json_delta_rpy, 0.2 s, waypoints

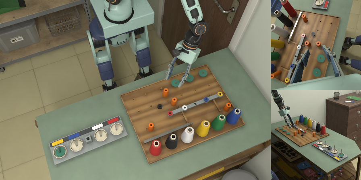R 436 122 117, 23 -38 -89, -86 -52 0, 56. Base. Camera 993 -283 1221, -45 17 -87, 38 93 -2

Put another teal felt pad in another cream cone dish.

{"arm": {"position": {"x": -8.0, "y": 53.5, "z": -2.0}, "rotation": {"roll": 0.5, "pitch": 0.0, "yaw": 2.0}}}
